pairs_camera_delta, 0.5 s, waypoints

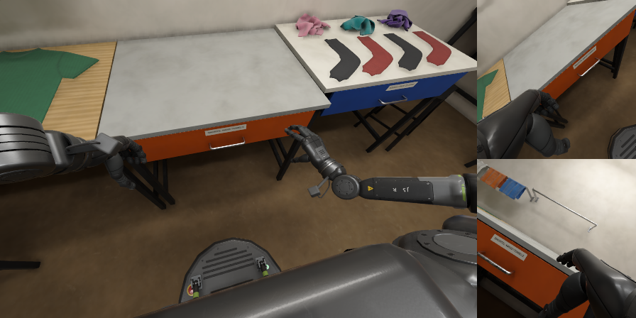R 191 -48 631, -43 -18 89, -23 -93 -30, 96, tips 15 -12 123, 21 105 125, 4 107 125, -12 107 121, -28 102 103. L -254 31 430, 10 64 77, 5 76 -64, 61, tips 15 -9 124, 21 -85 125, 4 -85 125, -12 -85 121, -28 -87 109. Base. Head -14 52. Camera 653, 3 -53 -85

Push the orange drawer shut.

R: position x=+10 y=+10 z=-33 rotation rx=-4.8 ry=+1.2 rz=-2.9 thumb thumb_x=+0 thumb_y=+0 thumb_z=+0 index index_x=+0 index_y=+1 index_z=-1 middle middle_x=+0 middle_y=+1 middle_z=+0 ring ring_x=+0 ring_y=+0 ring_z=+0 little little_x=-1 little_y=+2 little_z=-1 | L: position x=+0 y=+0 z=+0 grip=-1 thumb thumb_x=+0 thumb_y=+0 thumb_z=+0 middle middle_x=+0 middle_y=+0 middle_z=+0 little little_x=+0 little_y=+0 little_z=+0 | base forward=+0 left=+0 turn_left=+0.0
